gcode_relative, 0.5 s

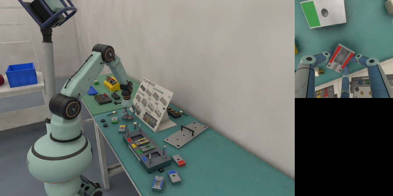R 426 253 27, 0 0 -100, 84 55 0, 38, tips 0 -38 147, 15 15 143, -15 15 143. Base. Camera -96 -1035 765, 44 81 -39, 88 -48 -2

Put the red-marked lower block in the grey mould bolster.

G91 G1 X-2.6 Y-9.1 Z108.6 A-0.1 B0.0 C-3.8 S22.8
M100 (index) 3.8 -0.8 0.9
M100 (middle) -4.1 -1.1 1.2
